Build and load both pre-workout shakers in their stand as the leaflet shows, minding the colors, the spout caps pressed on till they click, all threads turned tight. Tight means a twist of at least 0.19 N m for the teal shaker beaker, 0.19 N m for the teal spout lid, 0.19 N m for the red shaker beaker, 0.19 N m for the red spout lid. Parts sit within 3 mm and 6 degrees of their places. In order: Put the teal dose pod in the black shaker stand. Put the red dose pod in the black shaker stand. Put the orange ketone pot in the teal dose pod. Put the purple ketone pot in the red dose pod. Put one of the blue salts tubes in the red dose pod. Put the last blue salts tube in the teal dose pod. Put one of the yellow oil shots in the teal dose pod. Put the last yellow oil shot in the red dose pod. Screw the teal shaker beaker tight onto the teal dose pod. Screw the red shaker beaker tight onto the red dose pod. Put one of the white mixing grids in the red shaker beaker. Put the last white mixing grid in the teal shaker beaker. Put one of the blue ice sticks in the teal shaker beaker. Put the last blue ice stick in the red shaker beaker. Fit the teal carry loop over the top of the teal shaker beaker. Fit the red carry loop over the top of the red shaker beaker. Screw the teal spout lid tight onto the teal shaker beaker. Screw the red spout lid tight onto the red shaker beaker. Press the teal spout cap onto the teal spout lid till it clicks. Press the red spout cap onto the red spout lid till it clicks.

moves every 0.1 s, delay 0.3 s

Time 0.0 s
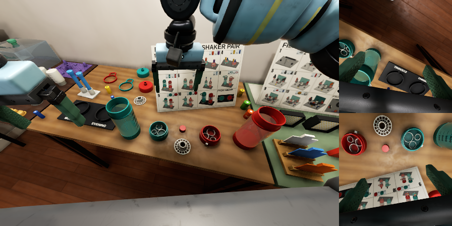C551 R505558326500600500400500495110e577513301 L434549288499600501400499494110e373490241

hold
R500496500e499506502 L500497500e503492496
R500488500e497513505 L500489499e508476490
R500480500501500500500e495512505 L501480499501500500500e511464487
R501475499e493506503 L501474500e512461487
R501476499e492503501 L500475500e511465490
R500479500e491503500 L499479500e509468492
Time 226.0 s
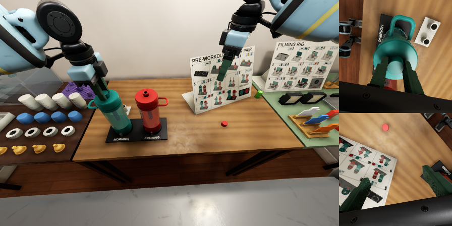C551 R548555346501600500447501415098e603519296 L438567331501600501493499600028e382524280

hold
L500501500
L500503500499500501511
L500503500
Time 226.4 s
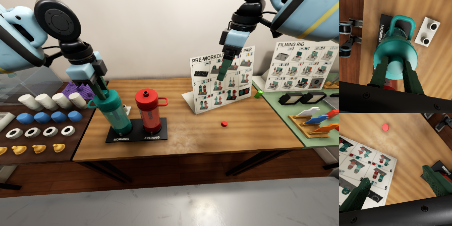C551 R548554346501600501447501415098e603519296 L438566331501600501493499600028e382524280

hold
hold
hold
hold
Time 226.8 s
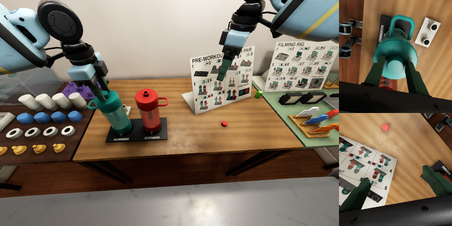C551 R548554346501600501447501415098e603519296 L438567331501600500493500600039e382525281

R505505498500500500495 L500492500e502493500
R510512497500500500480 L499483499e501489498
R514525496500501500500 L492476494
R516536494500501500477 L482475489
R517542494500502500500 L473476484
R518544494500502500488 L468481481
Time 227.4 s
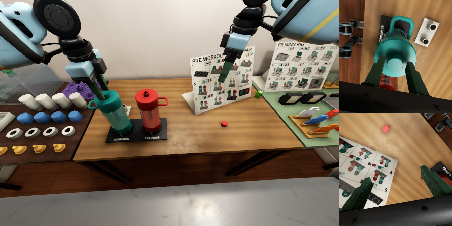C551 R550557346501600501447501415085e605520295 L438564331501600500493500600039e382522281

R518546494500502500500e519520488 L468487481
R517545494e517517488 L473491484
R517546494500502500500e514516489 L481497488
R517546494 L488503492
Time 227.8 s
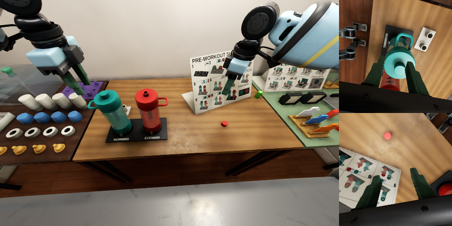C551 R557572343501600500446501416055e613530291 L430554325501600500493500600039e375520273

R517546494500502501500 L494503496
R517546494 L498502499
R515541496500501500500
R512536496500501500500
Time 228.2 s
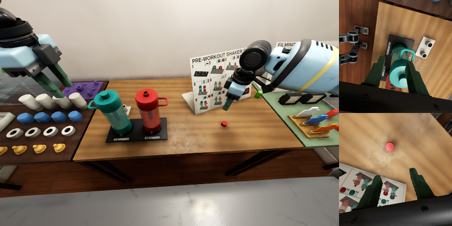C551 R564592341501600501444501417053e620537286 L419552319501600500493500600039e369521265

R508527497500501500500
R505518498
R502509500
hold
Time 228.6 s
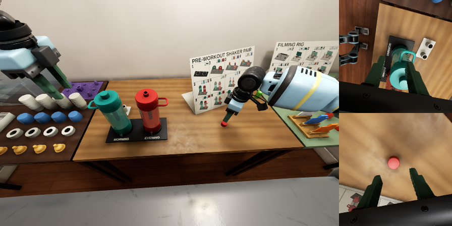C551 R572613338500600500442500419053e623545282 L418553319501600500493500600039e369521265

hold
hold
R500506500
R500512500e498500503
